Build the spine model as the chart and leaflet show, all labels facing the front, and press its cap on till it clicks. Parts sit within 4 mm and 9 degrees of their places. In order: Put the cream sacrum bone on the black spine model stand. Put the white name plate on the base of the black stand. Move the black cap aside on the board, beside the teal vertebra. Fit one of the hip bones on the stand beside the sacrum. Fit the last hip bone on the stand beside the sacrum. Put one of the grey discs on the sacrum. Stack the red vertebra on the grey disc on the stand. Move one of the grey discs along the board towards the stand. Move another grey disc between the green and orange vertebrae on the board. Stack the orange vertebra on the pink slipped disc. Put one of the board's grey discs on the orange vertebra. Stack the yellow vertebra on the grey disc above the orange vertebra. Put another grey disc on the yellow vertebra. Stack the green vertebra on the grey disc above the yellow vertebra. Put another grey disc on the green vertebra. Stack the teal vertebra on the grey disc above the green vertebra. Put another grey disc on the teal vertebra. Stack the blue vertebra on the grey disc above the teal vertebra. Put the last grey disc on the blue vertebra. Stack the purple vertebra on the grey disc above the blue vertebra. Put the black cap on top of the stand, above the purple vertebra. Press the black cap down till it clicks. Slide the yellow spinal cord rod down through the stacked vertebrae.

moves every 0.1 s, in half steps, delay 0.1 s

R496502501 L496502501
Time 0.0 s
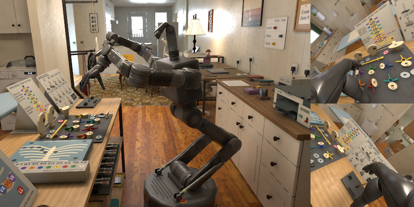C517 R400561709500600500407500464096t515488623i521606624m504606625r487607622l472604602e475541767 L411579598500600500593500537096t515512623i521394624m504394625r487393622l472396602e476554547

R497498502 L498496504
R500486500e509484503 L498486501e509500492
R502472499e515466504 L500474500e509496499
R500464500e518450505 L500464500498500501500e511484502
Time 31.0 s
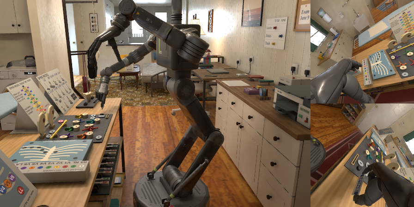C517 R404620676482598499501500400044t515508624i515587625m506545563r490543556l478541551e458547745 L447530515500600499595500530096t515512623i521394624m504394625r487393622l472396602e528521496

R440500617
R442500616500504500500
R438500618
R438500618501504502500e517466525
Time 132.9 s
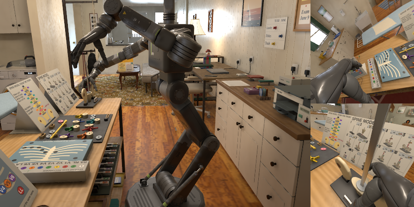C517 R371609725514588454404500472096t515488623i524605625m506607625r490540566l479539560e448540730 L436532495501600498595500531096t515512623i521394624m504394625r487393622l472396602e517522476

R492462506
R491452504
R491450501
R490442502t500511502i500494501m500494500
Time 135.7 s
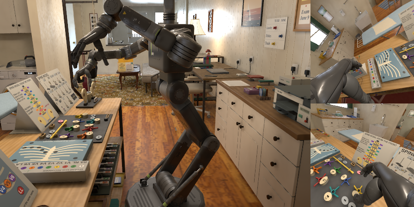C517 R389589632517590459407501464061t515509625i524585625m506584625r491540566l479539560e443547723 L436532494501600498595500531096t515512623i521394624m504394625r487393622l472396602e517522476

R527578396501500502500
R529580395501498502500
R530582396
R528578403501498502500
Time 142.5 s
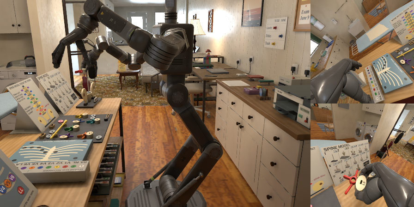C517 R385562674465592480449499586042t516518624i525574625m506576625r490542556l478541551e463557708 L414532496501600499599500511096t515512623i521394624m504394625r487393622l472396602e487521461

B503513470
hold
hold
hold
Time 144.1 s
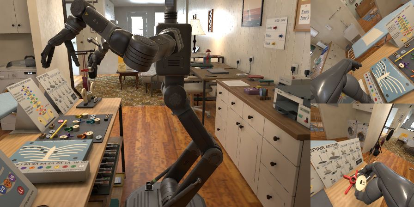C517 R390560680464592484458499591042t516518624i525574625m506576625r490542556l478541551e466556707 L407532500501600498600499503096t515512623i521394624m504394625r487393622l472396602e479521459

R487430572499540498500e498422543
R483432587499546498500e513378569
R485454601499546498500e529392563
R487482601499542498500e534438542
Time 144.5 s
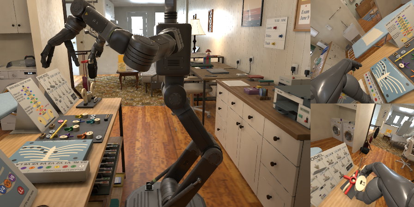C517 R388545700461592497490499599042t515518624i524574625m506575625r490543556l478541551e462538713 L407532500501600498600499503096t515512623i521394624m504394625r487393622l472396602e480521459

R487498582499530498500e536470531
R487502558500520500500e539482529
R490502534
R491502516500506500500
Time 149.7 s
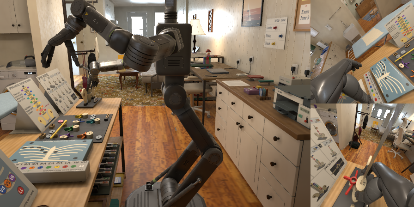C517 R371606725461592502503499600046t514516624i524576626m506578626r490543556l478541551e462555704 L407532500501600498600499503096t515512623i521394624m504394625r487393622l472396602e479521459

R537474501t500497500i500502500m500502500
R549476500t500494500i499505499m500506500r500499504l500500502
R544480501t501496500m500504500r500499503l500499503
R528490502i500503500r500498507l501498506
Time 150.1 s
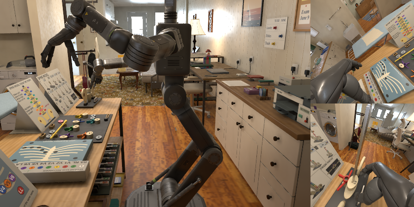C517 R381600724461592502503499600056t514512624i523582625m506582625r490542558l478541552e471552712 L407532500500600498600500504096t515512623i521394624m504394625r487393622l472396602e480521459

R509498503r500499504l500499503
Rl500500502
Rr500500502l500500502
Rr500500502
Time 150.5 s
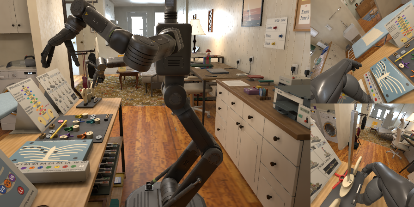C517 R383599724461592502503499600057t515511624i524582626m506582625r490541563l478540557e472551713 L407532500501600498600499503096t515512623i521394624m504394625r487393622l472396602e479521459

R496504505r500500502
Rr500500502l501500502
Rt500498500i499503500m500495498r500500501
Rt500491501i497511501m499481489
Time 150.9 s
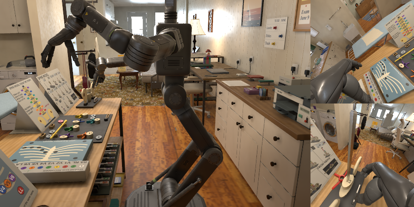C517 R383599724461592502503499600057t515511624i523583626m506581625r490541565l479540559e472551713 L407532500501600498600499503096t515512623i521394624m504394625r487393622l472396602e479521459

Rt500483500i494517500m499468472r500500501l500499501
Rt500480499i494516499m500468460
Rt500485498i494512497m500481462
Ri498507498
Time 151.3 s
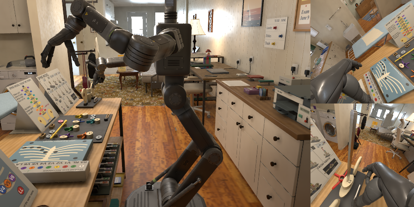C517 R383599724461592502503499600069t515490624i517602625m505545585r490540566l478539560e472551713 L407532500501600498600499503096t515512623i521394624m504394625r487393622l472396602e479521459

Ri498503499m501498493
Rm501500497
Rt500502501i499497501
R501502502500500500500t500508501i499491501
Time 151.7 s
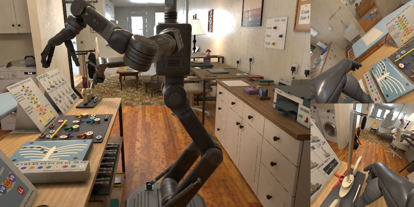C517 R383599724461592502503499600072t515488623i515605624m506544575r490541566l478539560e472551713 L407532500501600498600499503096t515512623i521394624m504394625r487393622l472396602e479521459

R510496500500496500500t500511501i500489501m500500499
R532482497499488503500t500514501i500488499
R554470490499480503500i500488491e598410571
R562466469500472500500i500487484e597388569
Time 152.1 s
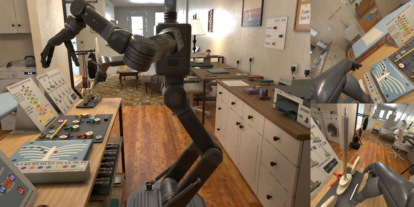C517 R390595723460592499495499600048t515503626i515588623m506544575r490541566l478539560e481545719 L407532500501600498600499503096t515512623i521394624m504394625r487393622l472396602e479521459

R554472445500468500500t500501497i501489484
R526492419498462501500t500504493i500497492
R492512401498458501500t501510486i501496497
R461530395498454501500t501511484
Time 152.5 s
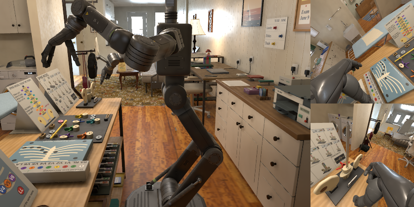C517 R397593704462591486464499593034t516512616i516577608m506544575r490541566l478539560e487538724 L407532500501600498600499504096t515512623i521394624m504394625r487393622l472396602e479522459

R443540396498450501500t501509490i500500499
R435546399497448502500t500502501i501495499m500500499r500500499l501501499
R434546402498448504500t499499500i500499500r500499500l501500500
R432546401498448504500t499499499
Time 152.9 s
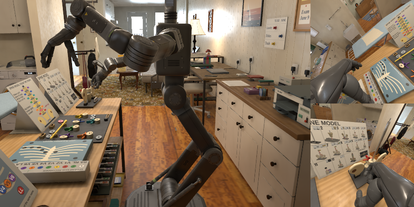C517 R386600683468591473435500576028t516516611i517574607m506544574r490540565l479539559e480550717 L407532500501600498600499503096t515512623i521394624m504394625r487393622l472396602e479522459

R433548403497448502500t500507495i501496498m500500498r500500499l500500499
R430548403497448502500t500499498i500501500m500500501r500501500l500501500e470516477
R429550401498448501500t500499500i500501500m500500501e462512473
R429550401498450501500t500499499i499504501r500500501l500500501e457510466
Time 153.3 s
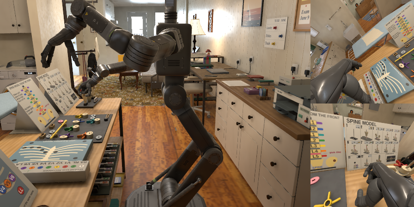C517 R371611658482590460409500542028t516516608i517574607m506544574r490541566l479540559e467557706 L407532500501600498600499503096t515512623i521394624m504394625r487393622l472396602e479521459

R429550401497450502500
R426552400496452501500i500501500
R427554402497456499500
R432548413500462500500
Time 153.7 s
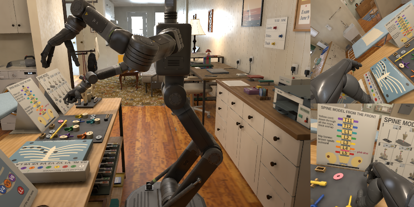C517 R358620636496589454400500509027t516518607i516576607m506544574r490540566l479539560e450559690 L407532500501600498600499503096t515512623i521394624m504394625r487393622l472396602e479521459

R439542430500470500500
R451534451500480500500
R459526470500488500500
R469518490500494500500
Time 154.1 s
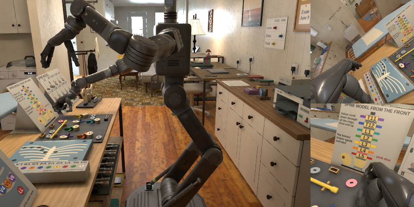C517 R352624625502589454400500495027t516518607i516576607m506544574r490540566l479539560e441560672 L407532500501600498600499503096t515512623i521394624m504394625r487393622l472396602e480521459

R476512500
hold
R480510506
hold
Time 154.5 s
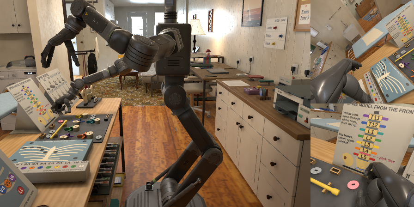C517 R352624625502589454400500495027t516518607i516576607m506544574r490540566l479539560e440560670 L407532500501600498600499503096t515512623i521394624m504394625r487393622l472396602e480521459

hold
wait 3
R484510509
hold
hold
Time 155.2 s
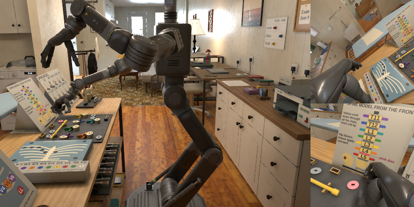C517 R352624625502589454400500495027t516518607i516576607m506544574r490540566l479539560e440560670 L407532500501600498600499503096t515512623i521394624m504394625r487393622l472396602e480521459

hold
R482514503500498500500
R481522496
R481538484500496500500
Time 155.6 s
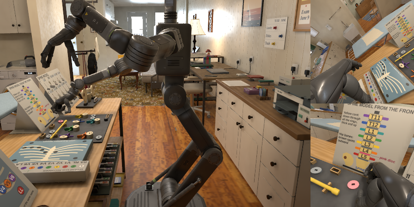C517 R352625624503588453400500494027t516518607i516576607m506544574r490540566l479539560e440560669 L407532500501600498600499503096t515512623i521394624m504394625r487393622l472396602e480521459

R479552473500496500500
R479556473502496499500
R477552482t501503500i500497500
R474542494t501505500i500495500
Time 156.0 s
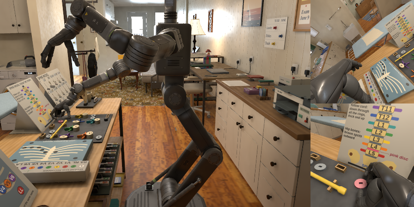C517 R353634616505589454400500491025t516520607i516574607m506544574r490540566l479539560e439562657 L407532500501600498600499503096t515512623i521394624m504394625r487393622l472396602e480521459

R471530503501502502500
R470520509i501495500
Ri500495500
hold
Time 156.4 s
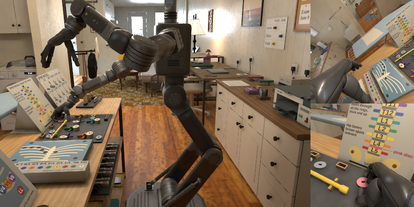C517 R353635617504589454400500491018t517523607i517568607m506544574r490540566l479539560e438563655 L407532500501600498600499503096t515512623i521394624m504394625r487393622l472396602e480521459

Rt500503500i500495501
Ri500500501
Rt500500499i500499499
Rt501502499i501497498m500500498r500500498l500500498
Rt500504498i501493497m500500497r500500497l501500497
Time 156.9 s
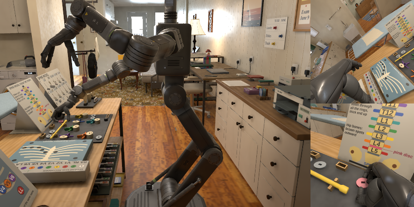C517 R353635617504589454400500491017t517524606i517567608m506544574r490540566l479539560e438563655 L407532500501600498600499503096t515512623i521394624m504394625r487393622l472396602e480521459

R470518506i501494498m500500497
R467518506t500506498i501493498m500500497r500500497l501501497
R469518507m500500497r500500497
Rm500500497l500500498
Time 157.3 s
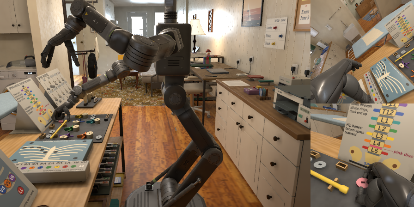C517 R353635616504589454400500491016t517525607i517566608m506544570r490540562l479540556e438562654 L407532500501600498600499503096t515512623i521394624m504394625r487393622l472396602e480521459

Rm500500497r500500497l500500498
hold
R470514506m500500497r500501497l500501498
R471508508
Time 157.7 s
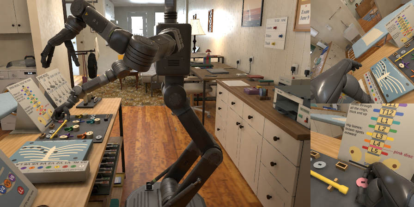C517 R353635616504589454400500491015t518525607i517567608m506544567r490540559l479540554e438562654 L407532500501600498600499503096t515512623i521394624m504394625r487393622l472396602e480521459

R473490521m500500497r500501498l500501498
R479466539499502498500
R486446564499504498500
R493434585497508499500i501492497m500501498r499501499l500501499e541470657
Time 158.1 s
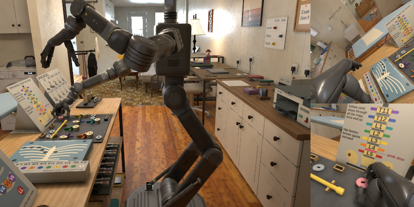C517 R353627623503589454400500493015t518525607i517567608m506544564r490541557l478541552e440561668 L407532500501600498600499503096t515512623i521394624m504394625r487393622l472396602e480521459

R496426600497512499500
R500422605499512498500
R499420603499512498500r500501499
R497418604499514498500
